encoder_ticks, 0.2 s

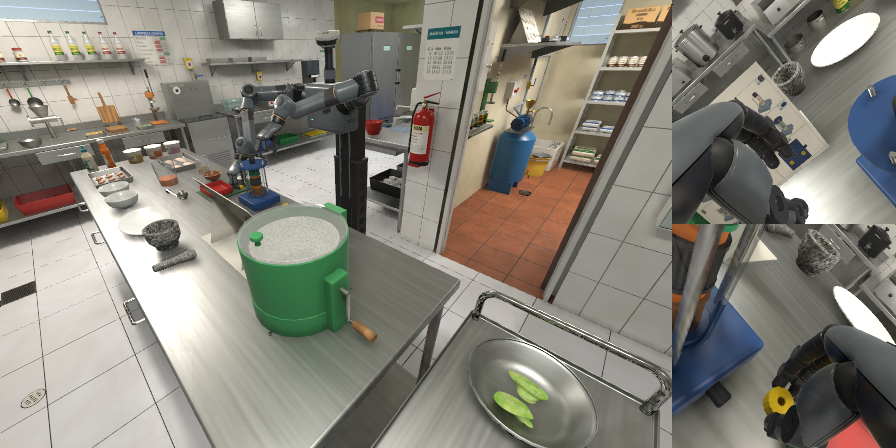R joints 83 59 -120 100 26 -25 93, 608 -157 65, -2 0 -100, 96 29 -2, 21, tips 16 27 123, 25 66 125, 6 64 124, -14 43 56. L joints 96 75 -97 126 59 -58 80, 577 127 288, 0 -1 -100, -100 8 0, 42, tips 17 -18 123, 26 -76 125, 6 -77 125, -13 -40 66. Torso joints 789. Base. Camera 1234 1224 656, -60 -61 -51, -70 71 -3
2990,2716,683,3189,2348,1760,3106,21,16,27,123,25,66,125,6,64,124,-14,43,56,3137,2900,946,3481,2722,1390,2957,42,17,-18,123,26,-76,125,6,-77,125,-13,-40,66,789,0,0,2048

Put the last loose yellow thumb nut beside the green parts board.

2939,2698,705,3143,2299,1791,3105,7,19,46,118,24,55,122,6,55,120,-13,43,56,3162,2806,954,3442,2742,1395,2945,42,17,-17,123,26,-76,125,6,-76,125,-13,-40,66,789,0,0,2048
